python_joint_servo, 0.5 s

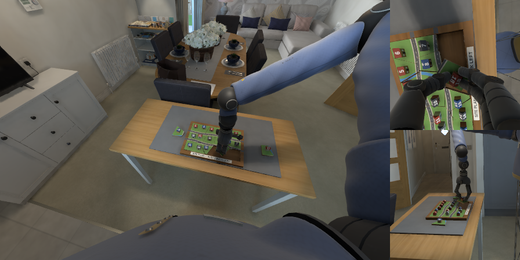R joints 106 32 -127 131 -66 -10 30, 547 -183 97, 5 -10 -99, -89 44 -9, 16, tips 0 -20 177, 15 16 178, -15 20 178. Torso joints 776. Base. Camera 134 -6 766, 64 -1 -77, -2 -100 0
arm.servo_j([1.848, 0.561, -2.221, 2.291, -1.149, -0.181, 0.526])
arm.gripper.move(0.016)
arm.move_thumb(0.000, -0.020, 0.177)
arm.move_index(0.015, 0.016, 0.178)
arm.move_middle(-0.015, 0.020, 0.178)
torso.move(0.776)
base.move(0.000, 0.000, 0.000)

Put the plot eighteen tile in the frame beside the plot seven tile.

arm.servo_j([1.865, 0.756, -2.273, 2.382, -1.152, -0.325, -0.140])
arm.gripper.move(0.013)
arm.move_thumb(0.000, -0.018, 0.176)
arm.move_index(0.015, 0.017, 0.178)
arm.move_middle(-0.015, 0.017, 0.177)
torso.move(0.775)
